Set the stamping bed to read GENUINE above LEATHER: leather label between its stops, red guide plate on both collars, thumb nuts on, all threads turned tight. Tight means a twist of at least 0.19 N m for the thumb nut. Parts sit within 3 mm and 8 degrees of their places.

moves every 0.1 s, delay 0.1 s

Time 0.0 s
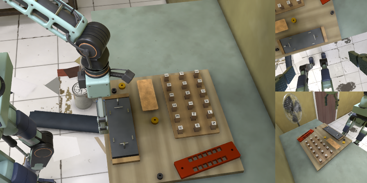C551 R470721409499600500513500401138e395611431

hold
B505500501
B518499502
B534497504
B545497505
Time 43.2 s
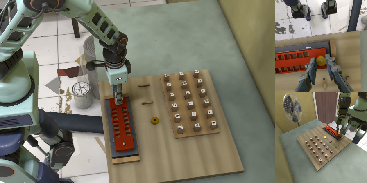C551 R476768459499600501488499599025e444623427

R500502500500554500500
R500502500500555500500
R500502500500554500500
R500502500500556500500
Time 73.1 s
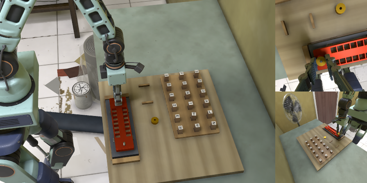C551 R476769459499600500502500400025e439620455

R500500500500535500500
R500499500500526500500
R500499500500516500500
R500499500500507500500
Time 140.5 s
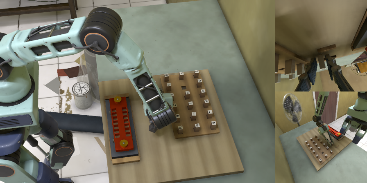C551 R509777470492560580400499490026e474657425

R500496500
R500491500
R500481500
R500473500
R500474500499500500500
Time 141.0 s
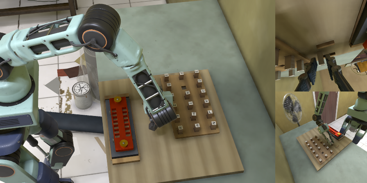C551 R509771470492560580400499491026e471651426

R499483501497500500500
R500491502491500500500
R500498502486500499500
R500500503482499498500
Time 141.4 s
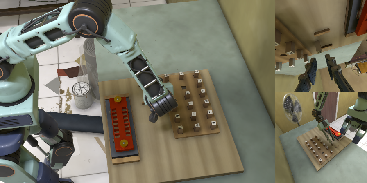C551 R509764470492565575400498491026e467645429

R499501503480499498500
R500501503479500498500
R500501503479500498500
R500501503479500498500
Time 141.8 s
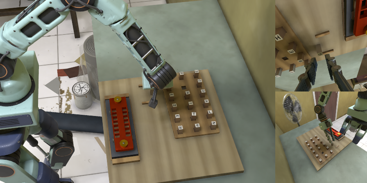C551 R509765472494584554400499490026e460636443

R499501503479500498500
R500500503479500498500
R500501503480500498500
R500501503481500498500
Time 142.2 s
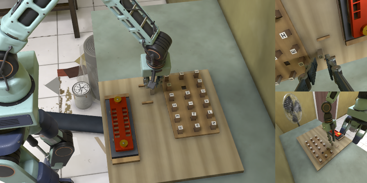C551 R508765473497597524400499491026e453631460

R500501502484500498500
R500502502490500499500
R500503500495500500500
R500502499
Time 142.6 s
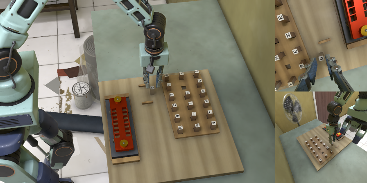C551 R508766474499600501400499491026e448633475

hold
hold
R500505500
R500510500
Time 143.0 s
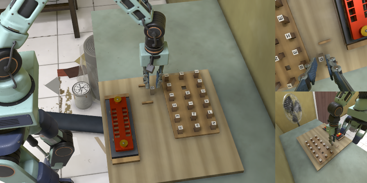C551 R508766473499600500400499491026e448633476

R500513500
R500512500
R500509500
R499506500
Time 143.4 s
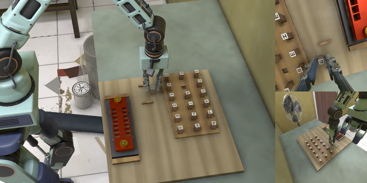C551 R508771473499600500400499491026e450636476

hold
R500501500
hold
R500500500499500500474
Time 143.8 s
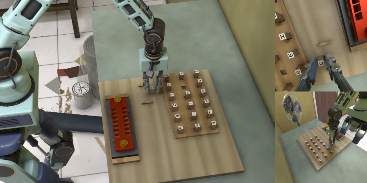C551 R508773473499600500400499491026e451636476

hold
hold
hold
hold
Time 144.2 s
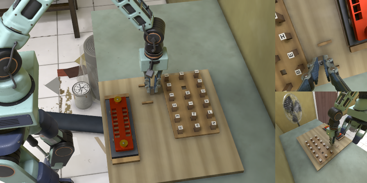C551 R508773473499600499400499491014e451636477

hold
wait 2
R500497500
R500492500
R499483499
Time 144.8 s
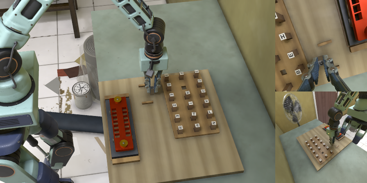C551 R508772473499600499400499491014e451636477

R497475497
R490471491500499500500
R481473483
R471481473500499501500
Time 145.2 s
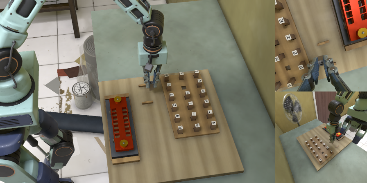C551 R505761471500600499401500490014e442627472

R464490466500498502500
R463497464
R465499466499499501500
R472500473499498501500
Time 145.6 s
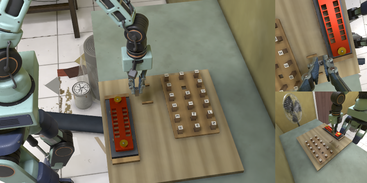C551 R490757456499600500401499488014e434619463

R481501482
R490502490
R497502496
hold
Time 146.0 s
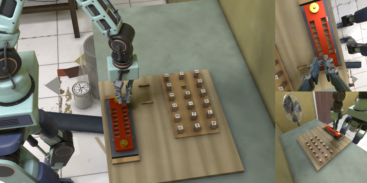C551 R483757449498600500401498486014e432617460

hold
hold
R500504501
R500509501501500500500
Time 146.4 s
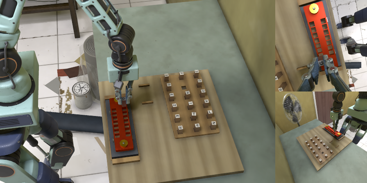C551 R483758449498600499401498486014e432617460

R500512500
R500513500
R500511500
R499508500
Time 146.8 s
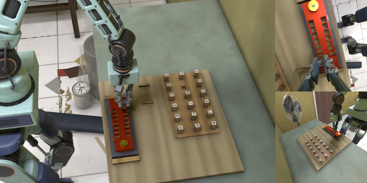C551 R483763449498600500401498486014e437620461

R500509500
R500510500
R500508500
R500505500
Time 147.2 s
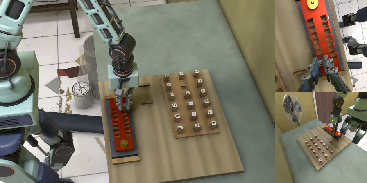C551 R482767449498600500401498486014e441622461

R500502500
hold
hold
R500500500500500501510
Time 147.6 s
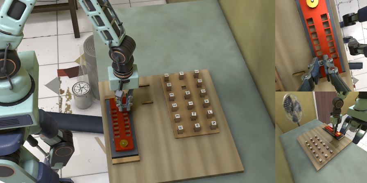C551 R483768449498600500401498486014e441622461

R500500500500500501505
hold
hold
hold
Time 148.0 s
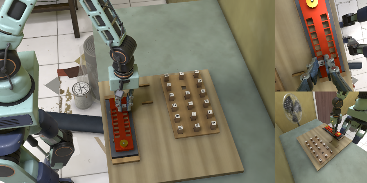C551 R482768449497600500401497486019e441623461

R500497500
R500492500
R500485500
R503482501500500500507
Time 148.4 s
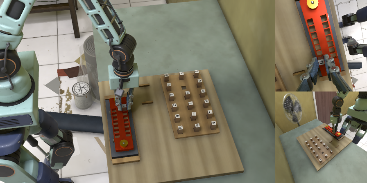C551 R483766449497600500401497486019e440622461

R511486504
R522493508
R534498513500500500500e514512513
R545500517500500499500e520518516
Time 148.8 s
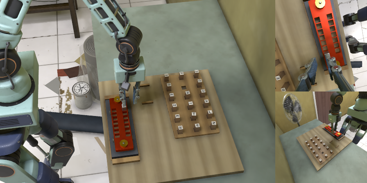C551 R492761452497600500401497486026e439622464

R551501518
R551502519500499499500
R550505518
R548508517500500498500
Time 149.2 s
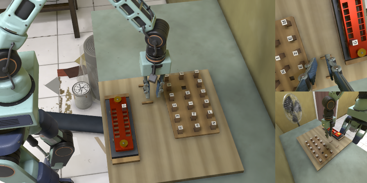C551 R514762461497600500401497485026e451633470

R537510513
R526510510
R513507505
R505504501
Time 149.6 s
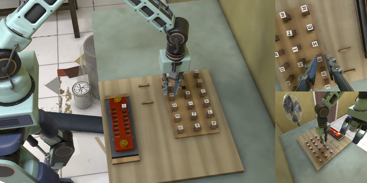C551 R526766465498600499401498486026e458642472

hold
hold
hold
R500505500
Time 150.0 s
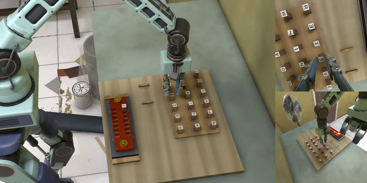C551 R526766465499600500401499486026e458642472

R500510500
R500512500
R499512500
R500509500
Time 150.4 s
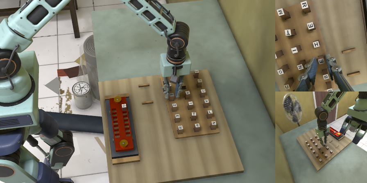C551 R526771465499600500401499486026e460644472

R500507500
hold
hold
R500499500500500500474
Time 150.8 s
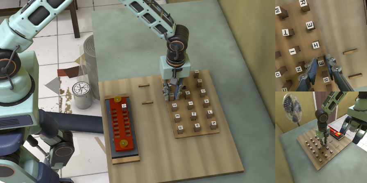C551 R526773465499600500401499486026e461645473

R500500500
hold
hold
hold
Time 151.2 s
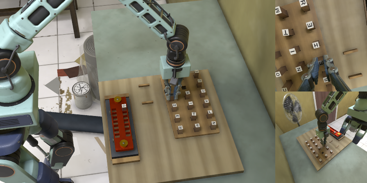C551 R526773465499600500401499486014e461645472

hold
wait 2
R500497500
R500492500
R500482500
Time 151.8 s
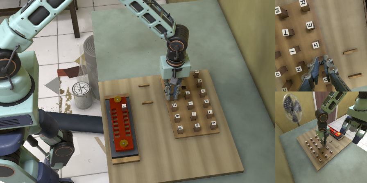C551 R526772465499600500401499486014e460644472

R499473500
R498468499
R494471497
R484479492
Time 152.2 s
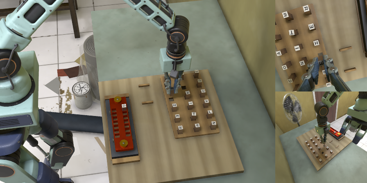C551 R526762465499600500401499486014e456639472

R472489487
R461496482
R453499477
R449500475
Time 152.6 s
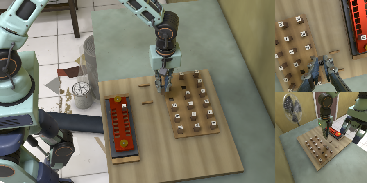C551 R512756458500600500401500486014e445627467

R450500477
R453501479
R457503480
R470504485
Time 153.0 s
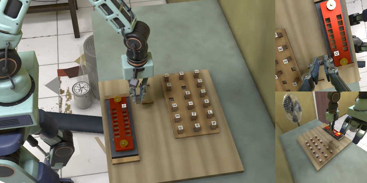C551 R490756448500600500401500485014e434618460

R483504491
R492503496
hold
hold
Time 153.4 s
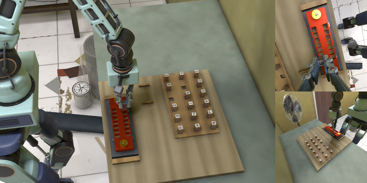C551 R483758445499600500401499486014e433617458

hold
hold
R500505500
R500509500501500501500
R501512500
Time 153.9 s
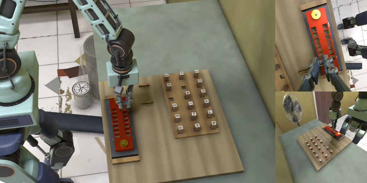C551 R483759445499600500401499485014e435618458

R501513500
R500511500
R499508500
R500508500
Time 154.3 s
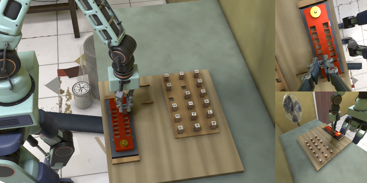C551 R483764445498600500401498486014e439621459

R500510500
R500509500
R500505500
R500502500
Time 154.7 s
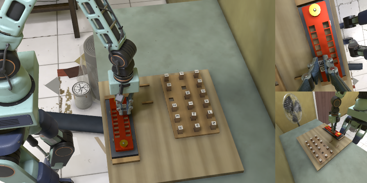C551 R483768445498600501401498486014e442622459

hold
hold
R500500500500500500510
R500500500500500500505
hold
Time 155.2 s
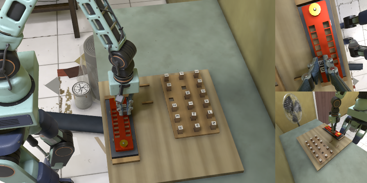C551 R483768445498600501401498485015e442622459

hold
hold
hold
R500498500
R500494500
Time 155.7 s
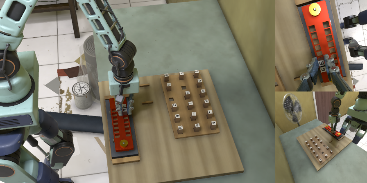C551 R483768445498600501401498485019e442622459

R500488501
R501483501
R508484503500500500507
R519491507
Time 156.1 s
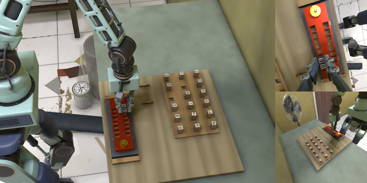C551 R483763445498600501401498486019e438620459

R531497512
R543499517500499500500
R550500520
R553501521500499499500
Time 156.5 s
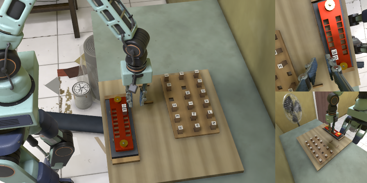C551 R499761451498600500401498485026e445626464

R553501521500498499500
R553500521
R553502521500499499500e526531513
R551506520
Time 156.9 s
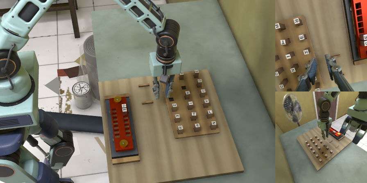C551 R522761460498600500402498483026e457639470

R545509518500499498500
R533511512
R521509507501499499500
R510505503
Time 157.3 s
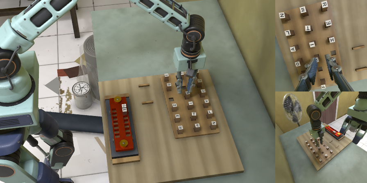C551 R539765467498600499402498482026e464650472

R503502501
hold
R500500500500500499500
hold
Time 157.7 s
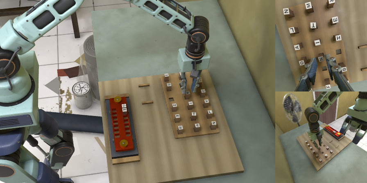C551 R541766468499600500402499481026e466652471

hold
R500505499
R500510499
R500513500
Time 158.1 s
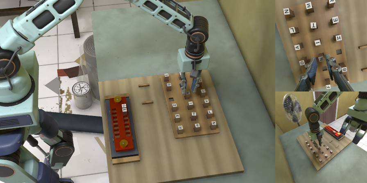C551 R541768468499600500402499481026e467653472

R500512500
R500510500
R500506500
R500503500
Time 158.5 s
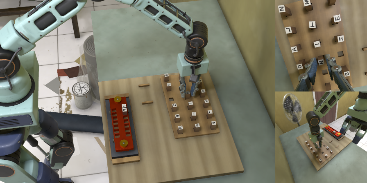C551 R541772468499600500402499481026e468655472

hold
hold
R501499500500500500474
hold
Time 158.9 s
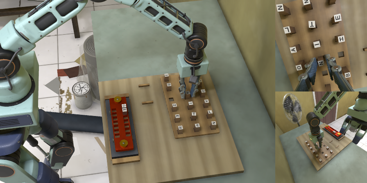C551 R541773468499600500402499481026e468655472

hold
hold
hold
hold
